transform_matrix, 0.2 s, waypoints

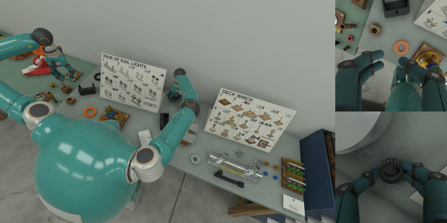R 621 -170 23, 1 0 -100, -70 71 -1, 37, tips 0 -28 146, 12 25 147, -12 27 147. L 312 377 263, 1 0 -100, 43 -90 0, 26, tips 0 22 145, 12 -21 147, -12 -21 147. Base. Camera -119 -320 954, 54 14 -83, 37 -93 9
right matrix: -0.710 -0.704 0.009 0.621 -0.704 0.710 -0.003 -0.170 -0.005 -0.009 -1.000 0.023; gripper: 0.037; thumb: 0.000 -0.028 0.146; index: 0.012 0.025 0.147; middle: -0.012 0.027 0.147
left matrix: 0.903 0.429 0.008 0.312 0.429 -0.903 -0.002 0.377 0.007 0.005 -1.000 0.263; gripper: 0.026; thumb: 0.000 0.022 0.145; index: 0.012 -0.021 0.147; middle: -0.012 -0.021 0.147
base: 0.000 0.000 0.000

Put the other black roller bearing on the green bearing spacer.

right matrix: -0.710 -0.704 0.015 0.622 -0.704 0.710 0.008 -0.171 -0.016 -0.005 -1.000 0.036; gripper: 0.021; thumb: 0.000 -0.019 0.143; index: 0.012 0.021 0.145; middle: -0.012 0.021 0.145
left matrix: 0.898 0.440 0.010 0.312 0.440 -0.898 -0.005 0.377 0.007 0.009 -1.000 0.263
